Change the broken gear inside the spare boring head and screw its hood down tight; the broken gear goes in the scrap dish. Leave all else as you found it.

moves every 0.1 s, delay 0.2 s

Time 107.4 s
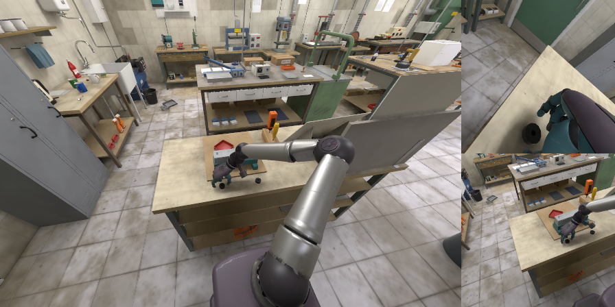C544 R488671368500600500402500478040t515509624i515586626m506544573r490540565l479539559e574577329

R506445509500536500500
R510443516500545500500
R513444524500552500500
R517450531500555500500
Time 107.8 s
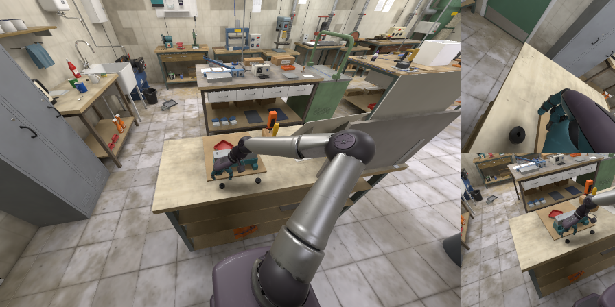C544 R490656370500600500400500507045t515506624i515588626m506544574r490540566l479540559e573565319

R520457537500557500500
R523465544500556500500
R526471549501555500500
R528477551502550500500
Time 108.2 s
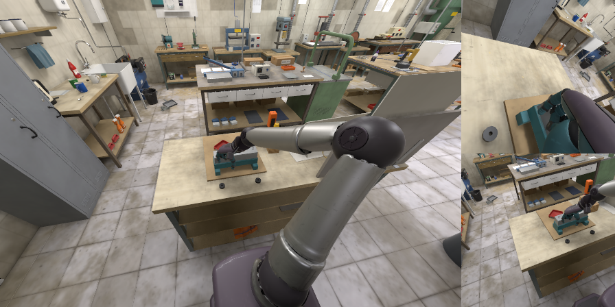C544 R495641380501600499423501563045t515506624i515588626m506544574r490540566l479540559e561546303

R527484548502542500500
R523490541502532500500
R518496531501522500500
R512499520501513499500
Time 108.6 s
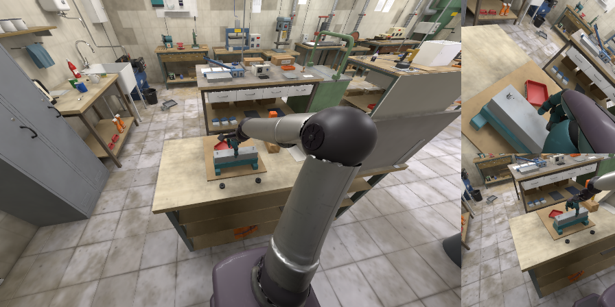C544 R504634396499600499466500594045t515506624i515588626m506544574r490540566l479540559e542539298

R507500511500507499500
hold
hold
hold
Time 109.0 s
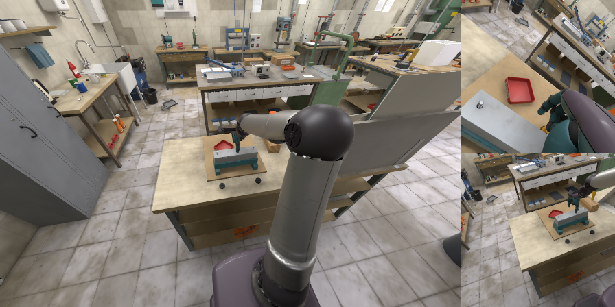C544 R507634403499600500482500598045t515506624i515588626m506544574r490540566l479540559e536540301

R501500499
R501501499
R501508499
R500515499
R500521499
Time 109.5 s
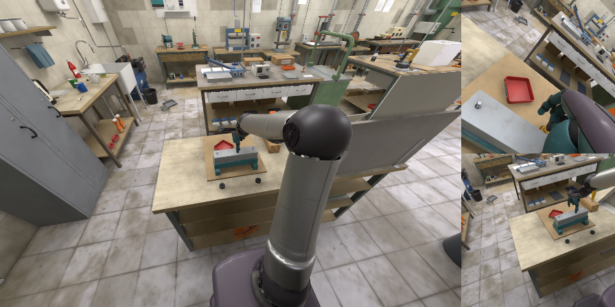C544 R508634404500600500482500598045t515506624i515588626m506544574r490540566l479540559e536540302

R500522500
R500521499
R501517499501499500500
R501513499
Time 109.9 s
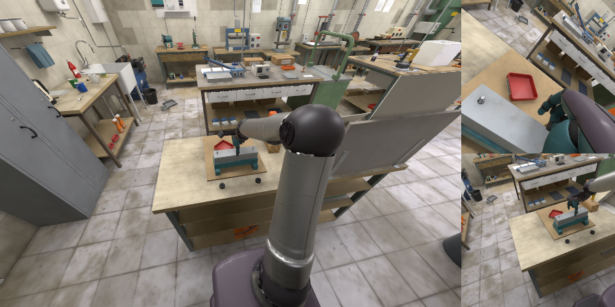C544 R508641404500600500482500598045t515506624i515588626m506544574r490540566l479540559e535541304

R501510499
R501508499500500500500
R500506499t500506500i500496500
hold
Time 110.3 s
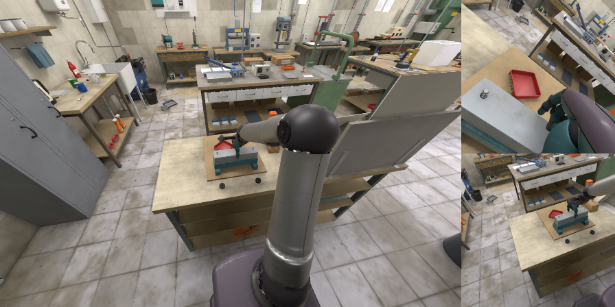C544 R508645404500600500481500598045t515506624i515588626m506544574r490540566l479540559e535543307

R500502499i500496500
Rt500504500i500496500
R501501499t500504500i500496500
Ri500496500
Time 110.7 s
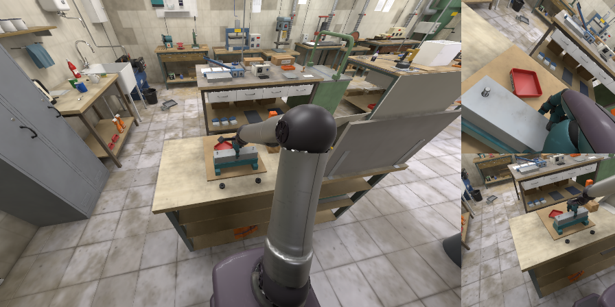C544 R507647404500600500481500598037t515511624i515583626m506544574r490540566l479540559e534543308

Rt500499500i500499500
Rt501504500i501495499r500500499
Rt501510499i501489499m500500497r500500497l500500498
Rt501515498i502486498
Rm500500497r500500497l500500497
R501497499t500516498i501485498m500500497r500500497
R500493499m500500497l501501498
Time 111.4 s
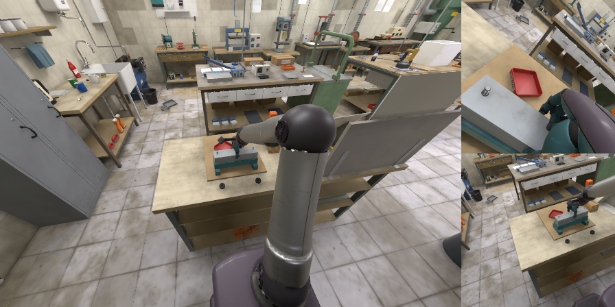C544 R508647404500600500481500598033t515513624i515580625m506544572r490540564l479540558e534543308

R500487500m500500497r500500497l501501498
R500479500t501515498m500500497l500501498
R501471499m500500497r500501497l500500498
R501461499
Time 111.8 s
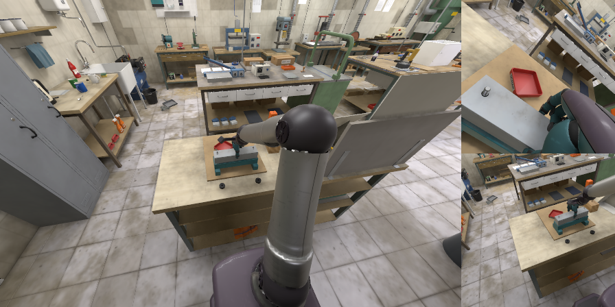C544 R508646403500600500481500598033t515514624i515580625m506544568r490540561l479540555e535543307

R499457498m500500497r500501498l500501498
R496455497
R487459493
R476463488m500501499r500501499l500500499
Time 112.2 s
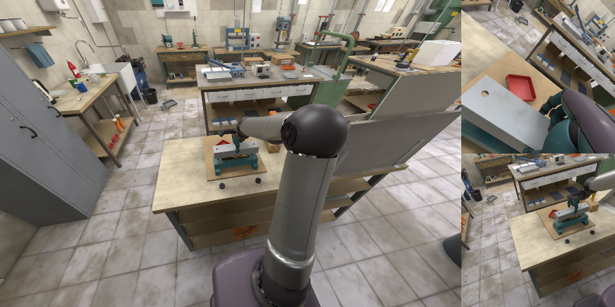C544 R508636404500600500481500598033t515514624i515580625m506544565r490541558l479541553e536540302

R461470482
R449478476
R441487472r499501499
R438495470e482497492
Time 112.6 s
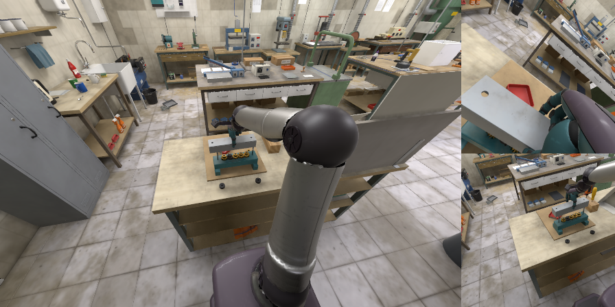C544 R501624401500600500481500598033t515514624i515580625m506545563r490542557l478541552e533538296

R437503469
R437510470
R438516471
R439521471
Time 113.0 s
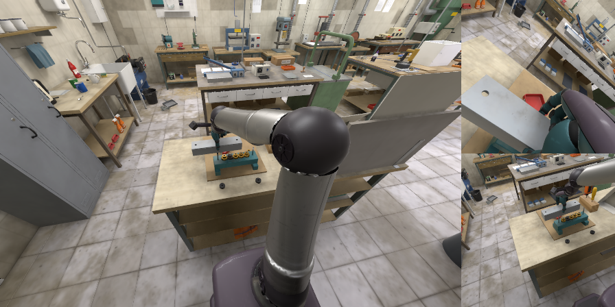C544 R481622392500600500481500598033t515514624i515579625m506545563r490543556l478541551e527537292

R442527472
R444531473
R448538475
R452543477
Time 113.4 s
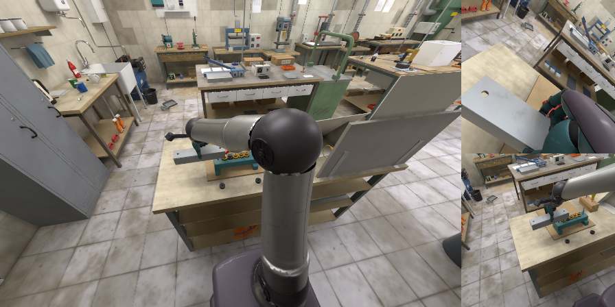C544 R461628383500600500481500598033t515514624i515580625m506545563r490543556l478541551e519538294

R458549479
R465553482
R474552486
R482547490
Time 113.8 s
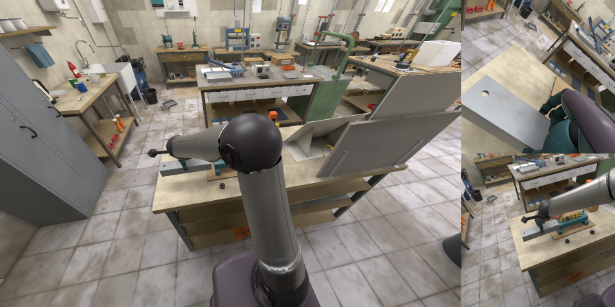C544 R445642376500600500481500598033t515514624i515579625m506545563r490543556l478541551e507542298

R490538494e473518508
R495530496e480515507
R498523498e485512506
R500517498
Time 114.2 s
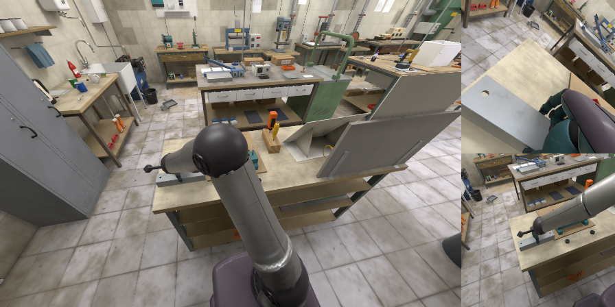C544 R437659373500600500481500598033t515514624i515579625m506545563r490543556l478541551e495549301

R500513499
R501510499
R501508499
R501505499
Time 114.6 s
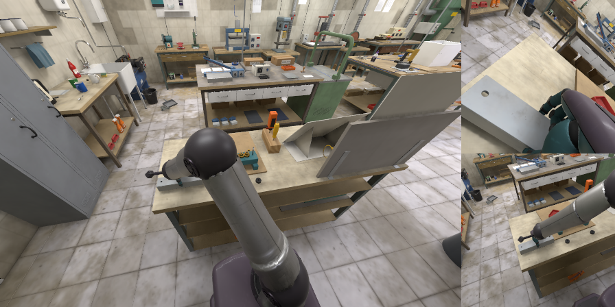C544 R436666372500600500481500598033t515514624i515579625m506545563r490543556l478541551e491552302

R502503499
R502501499
hold
hold
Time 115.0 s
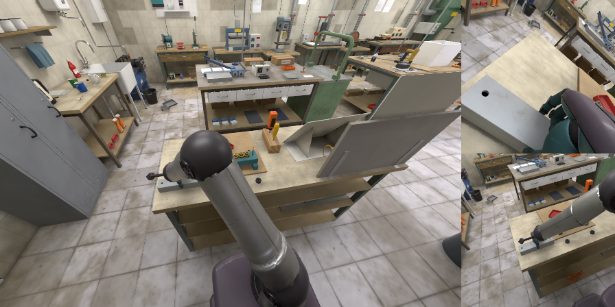C544 R436669372500600500481500598033t515514624i515579625m506545563r490543556l478541551e489553302

Rt500512499i501489499
R501499499t500504500i500496500
R501498499t500499500i500501500
Rt500497500i500503500
Rt500495500i500505500
Rt500492500i500507500m500499505r500499502l500499502
Rt500494500i500505500m500498507r500498506l501498506
Rt500497500m500498508r500499505l501498505
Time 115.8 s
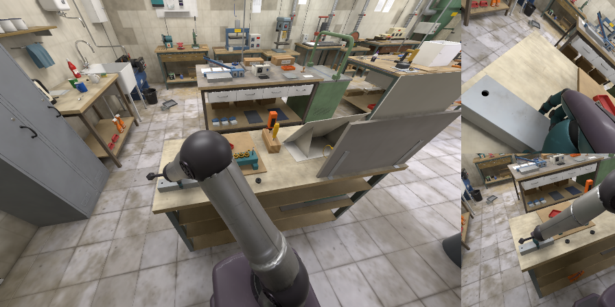C544 R436668372500600500481500598040t515510624i515584625m506545563r490543556l478541551e489553302

R501494499m500500506l500500502
R501486499m500501504r500500502l500500502
R504473501t500513500i500488500m500501503r500499505l501500503
R508460503t500512500
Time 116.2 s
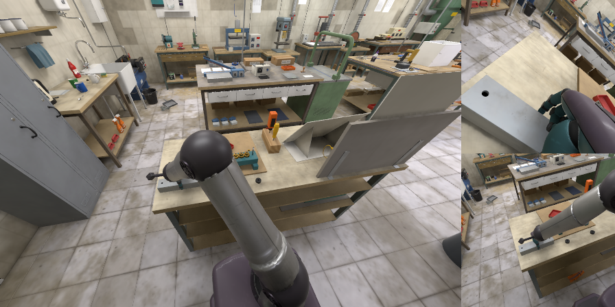C544 R436668372500600500481500598045t515505624i515588625m506543572r490541561l478540556e489553302

R517450507t500511500i500488500
R530447512t500509500
R543450518t500501500i500495500
R553457523t500502500i500496500
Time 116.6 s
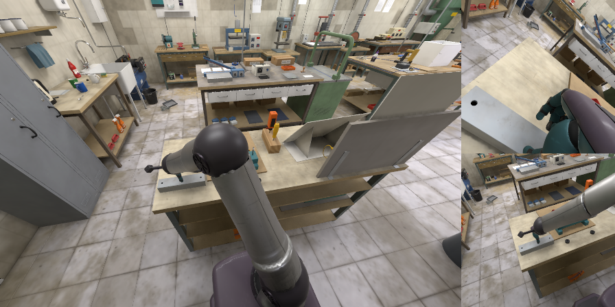C544 R439655374500600500481500598027t515517624i515576625m506544574r490540566l479539559e496548301

R559465527t500499500i500499500
R563472529t501505499i501495499m500500499r500500499
R566478530t500503500i500499500m500499500r501500500
R567483531t500504499i500495499m500500499r500500499
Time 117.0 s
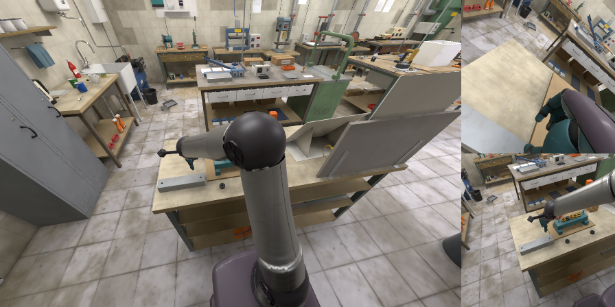C544 R455642381500600500481500598023t515520624i515572625m506544574r490540566l479539559e510542299

R568488531t501508498i501491498m500500497r500500497l500500498
R569493531t500502500i500498500m500501500r499500500l500499500
R567497530t500498501i500504501r500500501l500500501e534502512
R562502528e532505515
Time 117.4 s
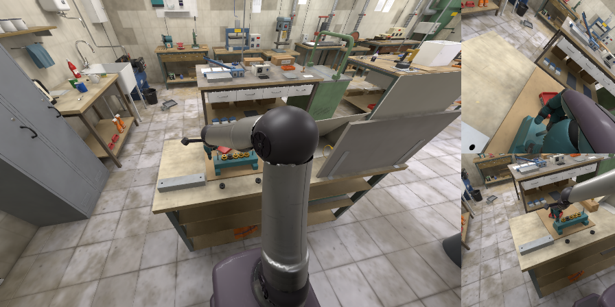C544 R477637391500600500481500598013t516527623i516565624m506543572r490540564l479539558e522539299

R552508523m500500501e527506515
R538512517
R523512510i499500500
R511508504
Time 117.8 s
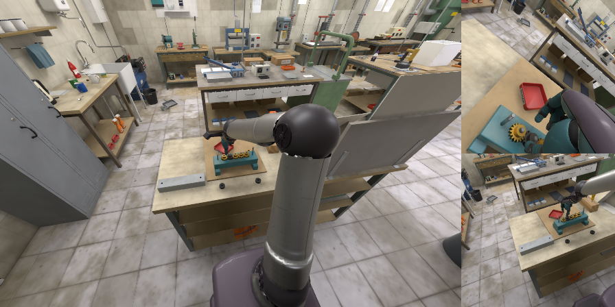C544 R496638400500600500481500598019t515523624i516571625m506544574r490540566l479539560e532541303

hold
hold
hold
hold
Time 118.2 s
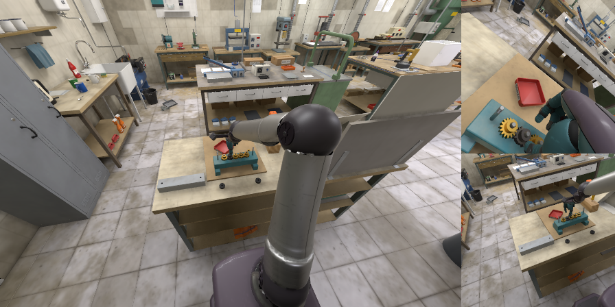C544 R500641402500600500481500598019t515523624i515571625m506544574r490540566l479539560e535542305

R501506500
R501512501
R501516501
R500516500
R501513499
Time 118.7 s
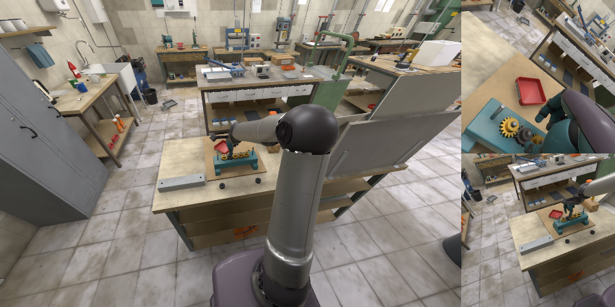C544 R500643402500600500481500598019t515523624i515571625m506544574r490540566l479539560e534542306

R500510499
R501507499
R501506499500501500500t500505500i500495500
R501504499
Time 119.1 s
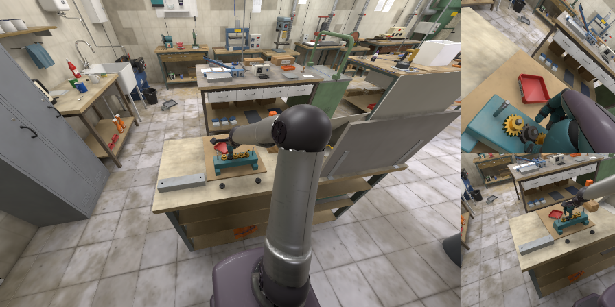C544 R500648402500600500481500598019t515523624i515571625m506544574r490540566l479539560e533544308

Rt500505500i500495500
Rt500504500i500495500
Rt500504500i501495500
Rt500504500i501494500
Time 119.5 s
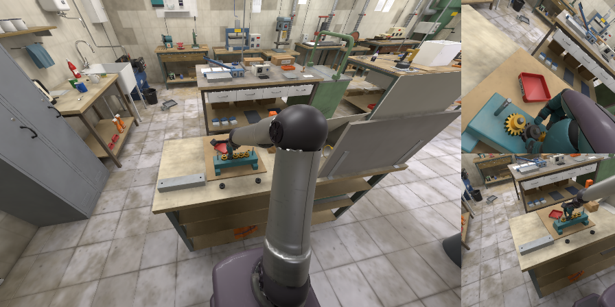C544 R500649402500600500482500598012t515528624i515566626m506544574r490540566l479539560e532544309

Rt500504500i501494500
Rt500504499i500495499
R501500499t500511497i501489496m500500498r500500498l500500498
R501498499t501517494i502483493m500500497r500500497
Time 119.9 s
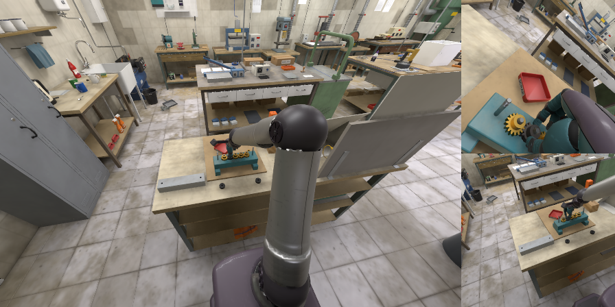C544 R500649402500600500482500598008t515530625i516562626m506544574r490540566l479539560e532544309

R501494499t502519493i503483493m500500497l501500497
R501488499t502520493i503482493m500500497r500500497
R501482499m500500497r500500497l501501498
R500477500t502519494m500500497l501500498
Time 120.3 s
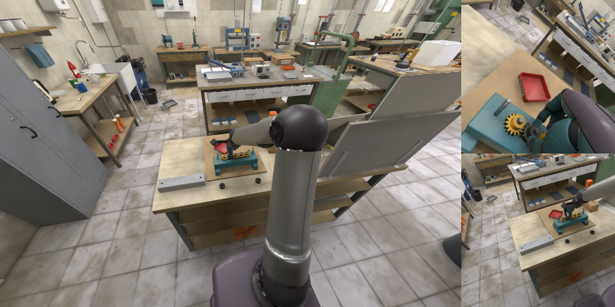C544 R500648402500600500482500598006t515532624i516560625m506544571r490540563l479539557e532544309

R500474501m500500497r500500497l500500498
R499474506
R497479514t503519494m500500497r500501497l500500498
R494488526
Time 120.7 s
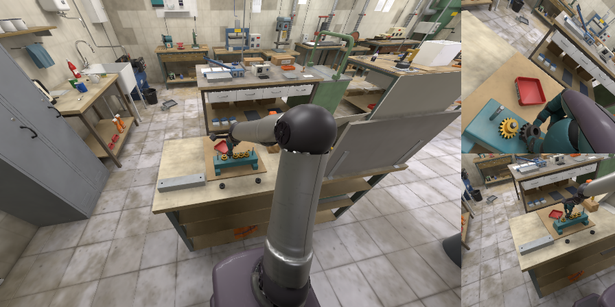C544 R500642403500600500482500598006t515532624i516560625m506544568r490540560l479540555e534542306

R490499539m500500497r500501498l500501498
R487508549
R485517556
R485524557m500501498r500501499l500501499
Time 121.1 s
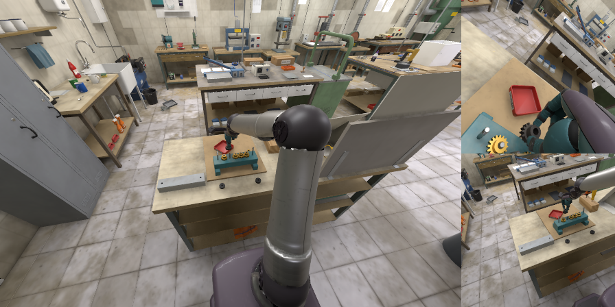C544 R497638412500600500482500598006t515532624i516560625m507544565r490541558l479540553e534544310

R485530557e490548552
R487533552
R489535545r499501499
R491533534
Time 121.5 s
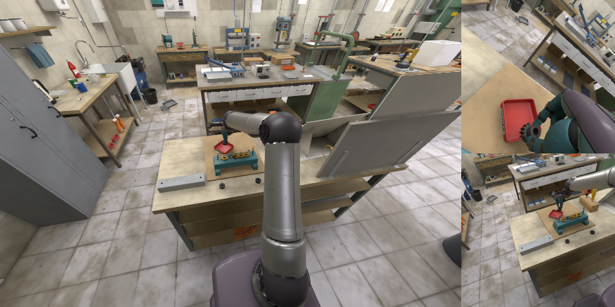C544 R492646430500600499482501598006t515532624i516560625m507545562r490542557l478541551e531557326

R494529522
R497521511
hold
hold
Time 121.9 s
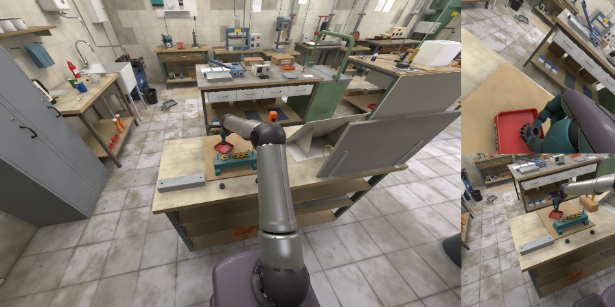C544 R490657441500600499482501598006t515532624i516560625m507545562r490542556l478542551e528571337

R501500500
hold
hold
R501506499
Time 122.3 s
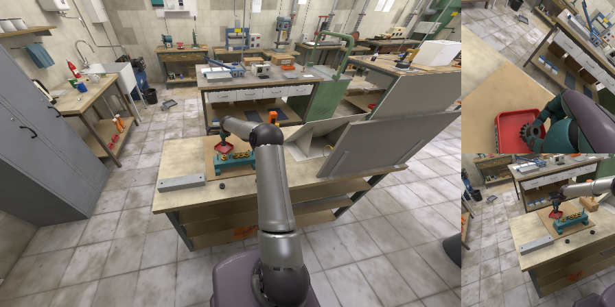C544 R489659442500600500482500598006t515532624i516560625m507545562r490542556l478542551e527573339

R501512499
R501516499
R501516499
R501513499
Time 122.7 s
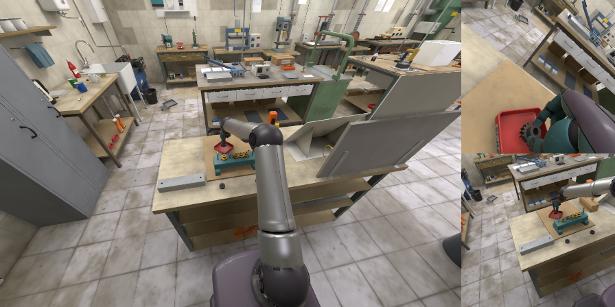C544 R489661442500600500482500598006t515532624i516560625m507545562r490542556l478542551e527574339

R500510499
R500507499
R501505499
R501503499
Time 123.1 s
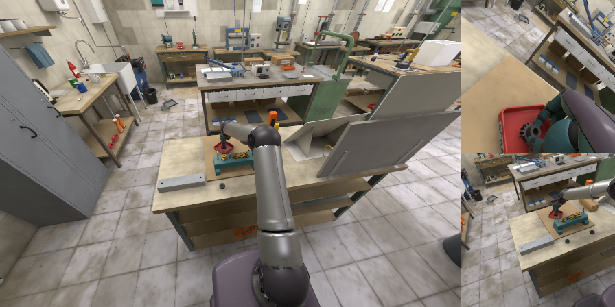C544 R489666442500600500482500598006t515532624i516560625m507545562r490542556l478542551e526576340

hold
Rt504519494r500501500
hold
hold
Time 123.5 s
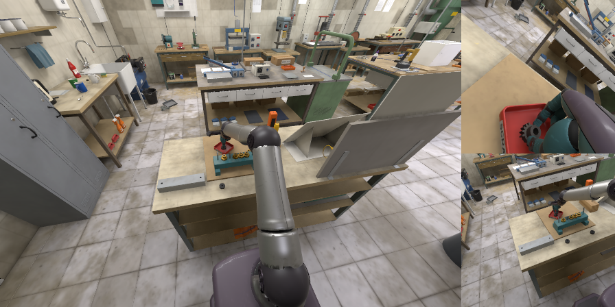C544 R489667442500600500482500598006t515532624i516560625m507545562r490542556l478542551e526576341

Rt501510497i501491497
R501498499t499500500i500499500r500499500
Rt499498500i500502500
Rt500496500i500504500
Rt500492500i500509500m500500502r500499502l500499501
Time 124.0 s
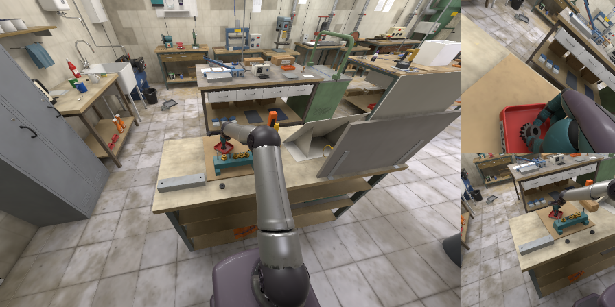C544 R489667442500600500482500598008t515530624i515562625m507545562r490543556l478542551e526576341

Rm500497504r500500504l500499504
Rt500495500m500500507r500499503l500499503
Rt500499500m500500506r500499506l501498504
R501495499m500500506r500499505l501499504
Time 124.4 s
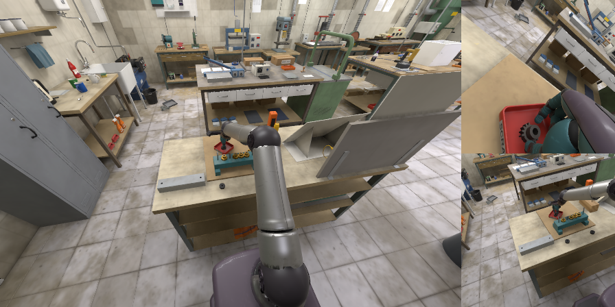C544 R489667442500600500482500598019t515523624i515570626m507543565r490542559l478540554e526576341

R501487499500499500500m500499505l501499504
R506480497500497500500m500500502r500500502
R515476495500495500500m500500502r500500502l500500502
R530479491500490500500
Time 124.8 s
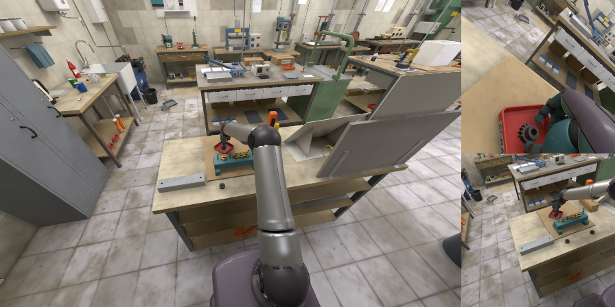C544 R489665442500600500481500598019t515523624i515571626m507543573r490541564l479539558e526576340

R545483488500484500500
R559490484500477500500
R567494482500473501500
R569499481500472501500
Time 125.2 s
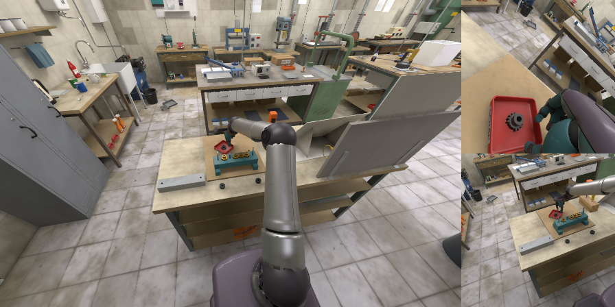C544 R499659439501600500470500595019t515523624i515571626m507543574r490541566l478539560e536572338

R566501482500474501500e578527487
R557502485501479501500
R544503488500486501500
R530502491500492501500
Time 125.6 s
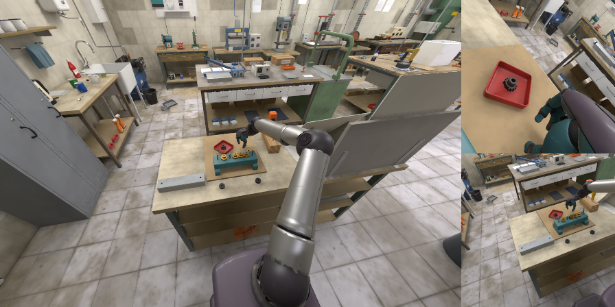C544 R520659434501600500443500582019t515523624i515571626m507543574r490541566l478539560e562576334

hold
R506500497500498500500
hold
hold
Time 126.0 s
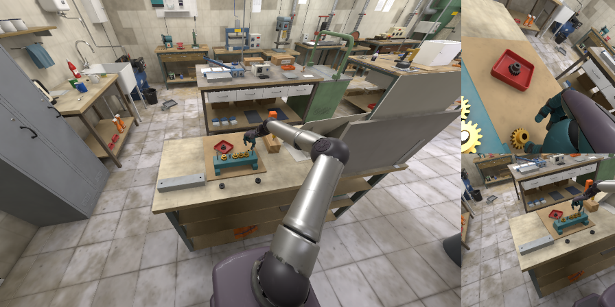C544 R530659431500600500435499576019t515523624i515571626m507543574r490541566l478539560e573581331

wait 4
R499499499
hold
hold
R499506498
R499512497
R499516497
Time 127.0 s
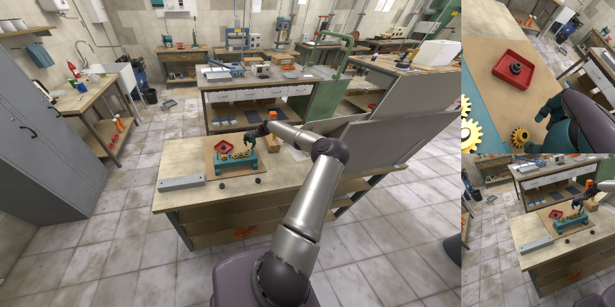C544 R530659431500600500435500576019t515523624i515571626m507543574r490541566l478539560e574581331

R499516498
R499513499
R499510499
R500508499
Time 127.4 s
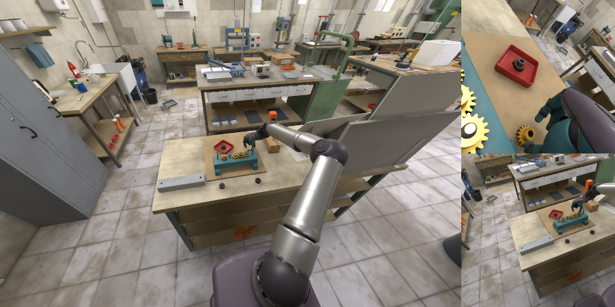C544 R529664431500600500435500576019t515523624i515571626m507543574r490541566l478539560e574582332

R500506499t500505500i500495500
R500504499
R500502499t500505500i500494500
Rt500505500i500494500
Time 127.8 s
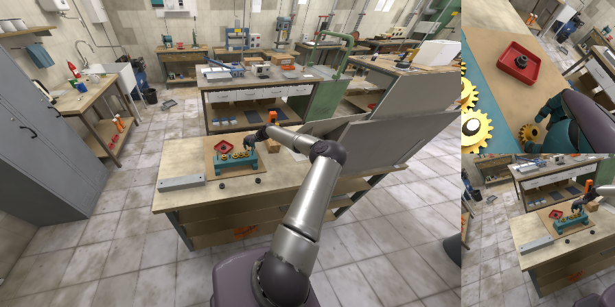C544 R529667431500600500435500576016t515525624i515569626m507543574r490541566l478539560e574584333

Rt500504500i500494500
Rt500499500i500494500
Rt500501500i500497500
Rt500508498i501492498r500500499l501500499
